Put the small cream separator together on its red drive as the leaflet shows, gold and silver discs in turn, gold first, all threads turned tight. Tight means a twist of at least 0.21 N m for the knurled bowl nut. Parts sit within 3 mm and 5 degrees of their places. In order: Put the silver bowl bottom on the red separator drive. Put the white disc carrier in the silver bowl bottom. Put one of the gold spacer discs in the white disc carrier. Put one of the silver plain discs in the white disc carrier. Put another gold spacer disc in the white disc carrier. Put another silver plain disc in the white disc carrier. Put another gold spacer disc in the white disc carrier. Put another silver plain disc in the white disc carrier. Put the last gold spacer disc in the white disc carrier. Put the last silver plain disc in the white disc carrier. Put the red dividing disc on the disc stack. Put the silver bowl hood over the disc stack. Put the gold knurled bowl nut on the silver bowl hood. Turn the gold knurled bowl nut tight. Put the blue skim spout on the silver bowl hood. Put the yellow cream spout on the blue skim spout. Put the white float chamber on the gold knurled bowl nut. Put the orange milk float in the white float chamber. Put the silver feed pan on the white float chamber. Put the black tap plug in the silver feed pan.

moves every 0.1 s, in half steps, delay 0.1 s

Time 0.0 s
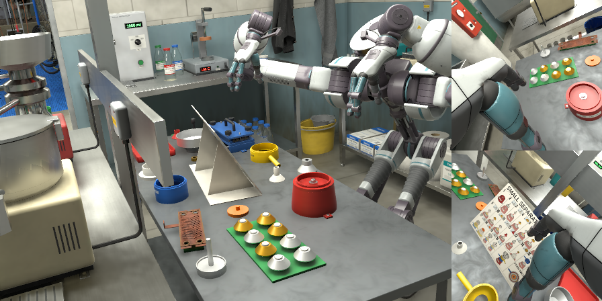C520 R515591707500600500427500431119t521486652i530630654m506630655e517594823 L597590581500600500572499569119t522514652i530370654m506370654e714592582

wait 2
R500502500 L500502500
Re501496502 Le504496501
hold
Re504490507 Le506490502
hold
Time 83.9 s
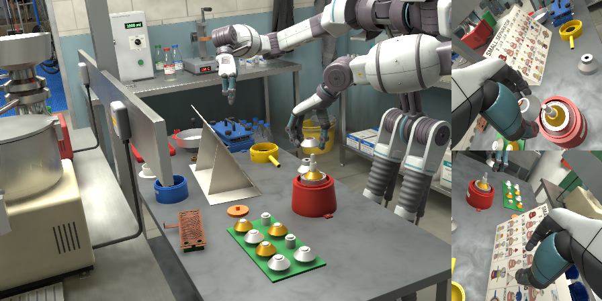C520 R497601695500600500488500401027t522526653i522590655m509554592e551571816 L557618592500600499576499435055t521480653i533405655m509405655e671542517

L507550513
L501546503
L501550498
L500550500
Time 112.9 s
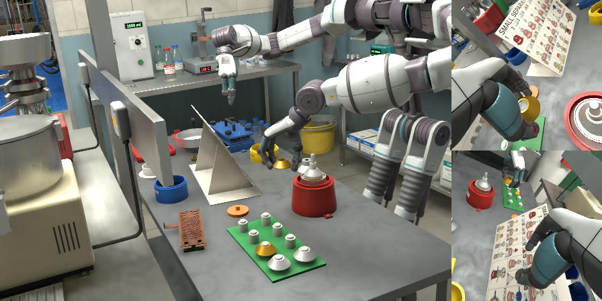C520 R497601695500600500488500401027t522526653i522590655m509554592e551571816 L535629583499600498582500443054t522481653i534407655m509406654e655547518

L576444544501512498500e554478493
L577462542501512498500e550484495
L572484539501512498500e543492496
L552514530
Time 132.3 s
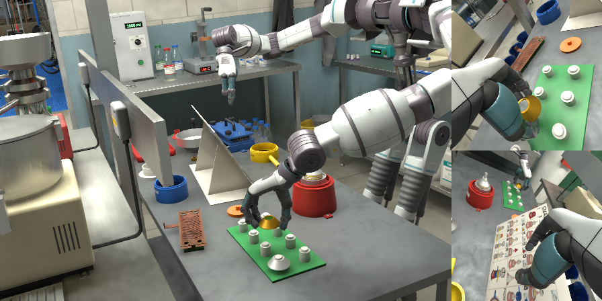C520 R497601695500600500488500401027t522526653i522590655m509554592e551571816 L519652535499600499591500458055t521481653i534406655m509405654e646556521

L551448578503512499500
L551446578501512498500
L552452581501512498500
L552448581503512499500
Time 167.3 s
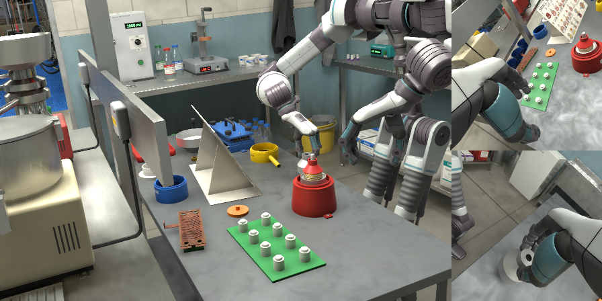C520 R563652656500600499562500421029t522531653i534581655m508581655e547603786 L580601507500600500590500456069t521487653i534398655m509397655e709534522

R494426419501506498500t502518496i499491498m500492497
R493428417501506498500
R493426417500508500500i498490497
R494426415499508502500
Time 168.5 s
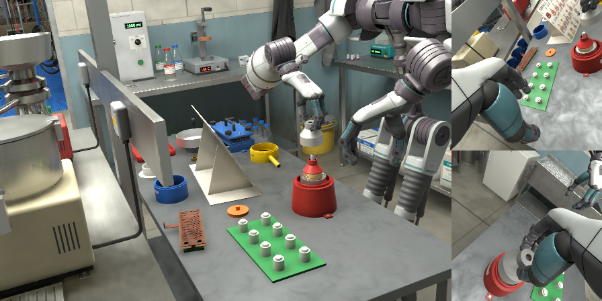C520 R559606605500600500549500413029t522532653i534581655m509581655e527595728 L580601507500600500590500456069t521487653i534398655m509397655e709534522

R498520462500502500500
R499522486
hold
R499500502497500501500
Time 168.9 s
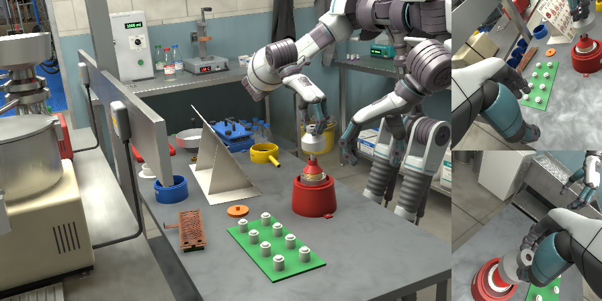C520 R559608595501600500548500412029t522532653i534581655m509581655e527595719 L580602507500600500590500456069t521487653i534398655m509397655e709534522

hold
R500502500
R501514503493500505500
R499532506487500507500
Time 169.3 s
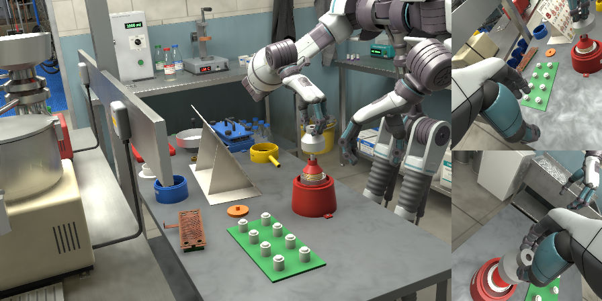C520 R559608595500600499548499412029t522532653i534581655m509581655e527595720 L580601507500600500590500456069t521487653i534398655m509397655e709534522

R501554507490500506500
R500566504
R500574500
R501572498
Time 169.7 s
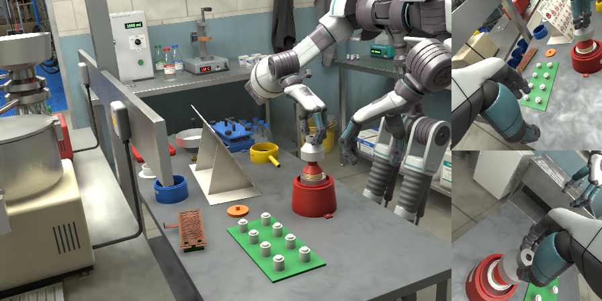C520 R558618596496600493548496412029t522532653i534581655m509581655e531601726 L580601507500600500590500456069t521487653i534398655m509397655e709534522

R500558500
R500542500
R499528502
R502524501
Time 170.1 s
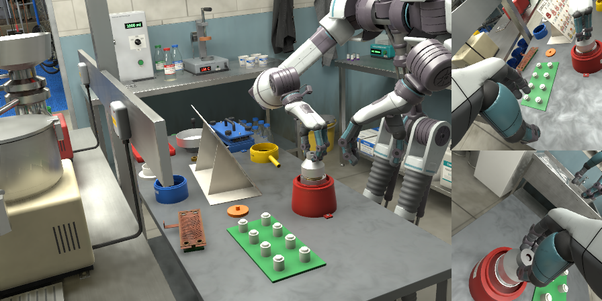C520 R558631596496600493548496412029t522532653i534581655m509581655e534606728 L580601507500600500590500456069t521487653i534398655m509397655e709534522

R500514500
hold
R500504500500500500500
hold
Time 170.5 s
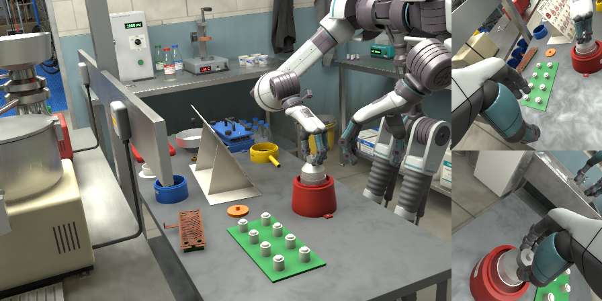C520 R558633596496600493548495412029t522532653i534580655m509580654e535608729 L580601507500600500590500456069t521487653i534398655m509397655e709534522

Rt501513497i499493498m500494498
Rt500504499i500498499m500498499
Rt500499500i500501500m500501500
R497502501
Rt500499500i500501500m500501500
Ri500501500m500501500
R500496500t500497500i500503500m500503500
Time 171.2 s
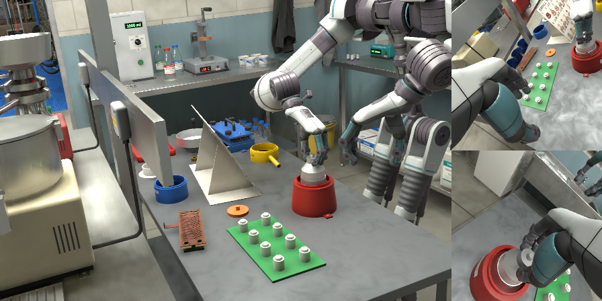C520 R558634596496600493548495412032t521530653i534582655m509582655e535608729 L580601507500600500590500456069t521487653i534398655m509397655e709534522

R500480500t500494500i499508500m500509500
R500460500t500491500i500510500m500511500
R500442500t500492500i500509500m500510500
R503432499t500496500
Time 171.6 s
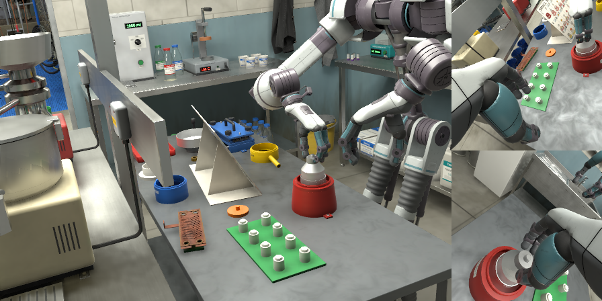C520 R558629596496600493548495412046t521524653i533590655m509590655e534606729 L580601507500600500590500456069t521487653i534398655m509397655e709534522

R502426501t500499500
R500426500
R500426500
R501430498e478462481
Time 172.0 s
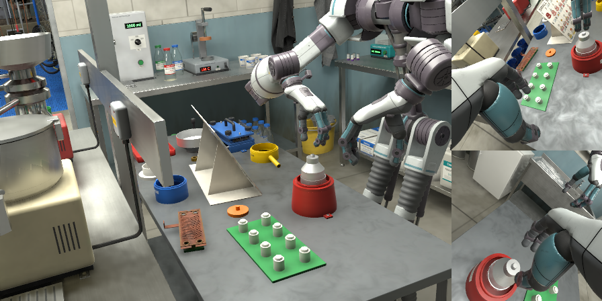C520 R558614596496600493548495412055t521520653i534595655m509595655e530600725 L580601507500600500590500456069t521487653i534398655m509397655e709534522

R500442500
R500458500
R500480500
hold
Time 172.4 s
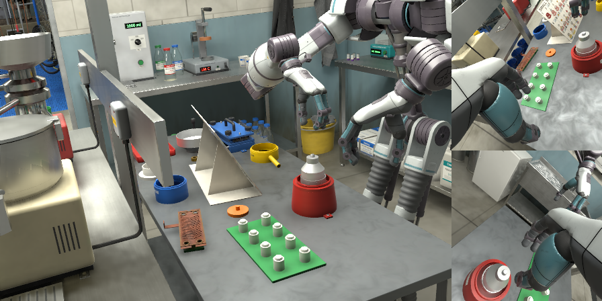C520 R558602596496600493548495412055t521520653i534595655m509595655e527594722 L580601507500600500590500456069t521487653i534398655m509397655e709534522

hold
R500500500
hold
R496500503
R488502505501502498500
R475504512501506498500
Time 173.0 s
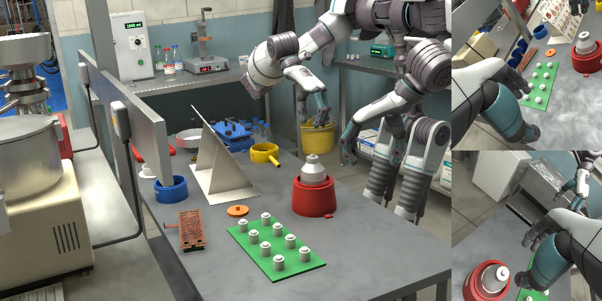C520 R558601596496600493548495412055t521520653i534595655m509596655e526593722 L580601507500600500590500456069t521487653i534398655m509397655e709534522

R464506519501510498500
R452508526502512496500
R441510534501514494500
R429512543501518494500
